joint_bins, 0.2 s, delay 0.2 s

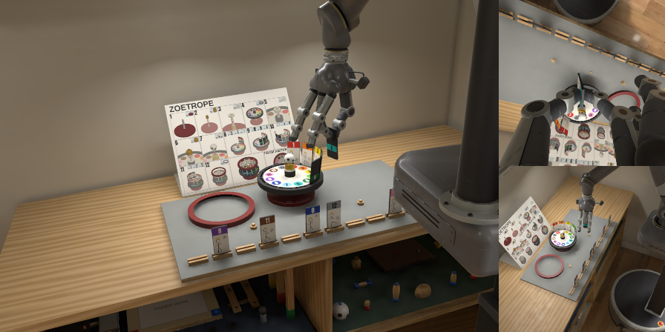R joints -10 21 8 115 -12 52 -110, 510 160 1015, -2 6 -100, -40 91 7, 0, tips 0 -12 175, 30 95 176, 0 8 177, -30 100 175. Torso joints 812. Base. Camera -548 529 1414, 91 -13 -40, -17 -98 -7

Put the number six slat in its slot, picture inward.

132 139 143 113 110 139 69 0 128 128 128 128 128 128 128 128 128 128 128 128 128 128 128 128
